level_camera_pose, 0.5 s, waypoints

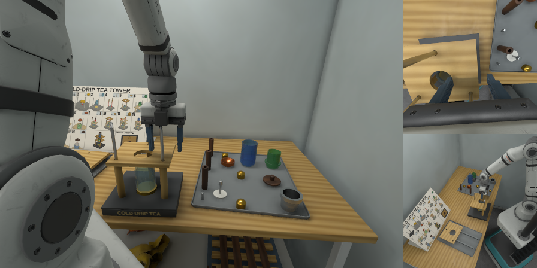R -96 244 520, 0 100 1, 100 0 -2, 68. Base. Camera 414, 1 37 93, 100 -2 0
R476561380500600501600500498068 B500500500

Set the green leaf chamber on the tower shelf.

R521557402500600500600500495065
